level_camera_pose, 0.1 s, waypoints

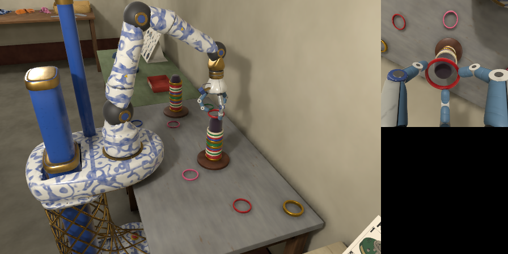R 116 588 1087, 4 99 -12, -30 13 94, 62, tips 0 -46 149, 30 20 133, -29 19 133. Base. Camera 837, 1 52 85, 100 -2 0
R529647522504599488470513594062t500500500i500500500m500500500 B500500500

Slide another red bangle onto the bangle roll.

R529656522504599488470513594047t500508499i495496498m505496498 B501500500
